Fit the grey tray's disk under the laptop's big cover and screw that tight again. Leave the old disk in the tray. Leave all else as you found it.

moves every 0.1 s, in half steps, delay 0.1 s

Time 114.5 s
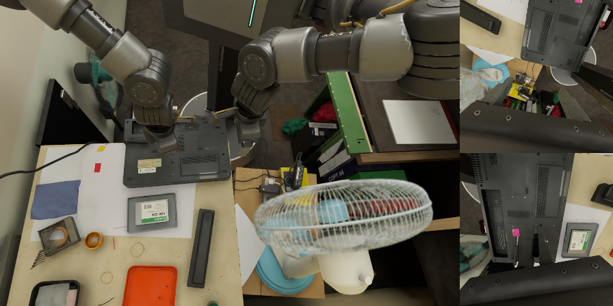C567 R475668325500600500541500409010e434556346 L526651329500600500488500599092e572544310

hold
hold
R500502500
R500496500500508500500
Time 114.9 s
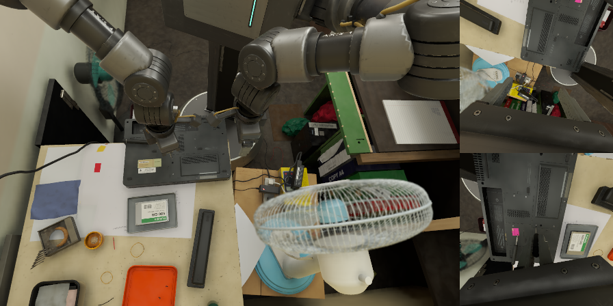C567 R475668325500600500542500409010e434556346 L526651329500600500488500599092e572544310

R500496500500550500500
R501496502500596500500
R501500502500622500500
R500500500500628500500
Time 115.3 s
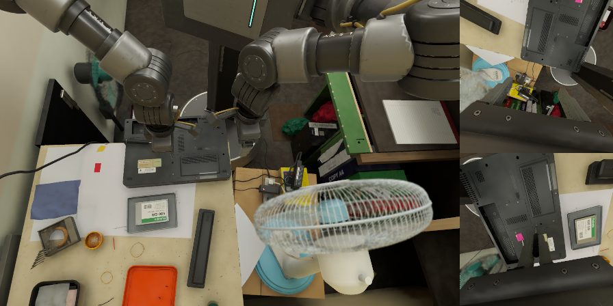C567 R475667325500600500489500401010e431559346 L526651328500600500488500599092e572544310

R499500498500630500500
R502500499498628501500e488518497
R500500500498628501500
R501500502500628500500
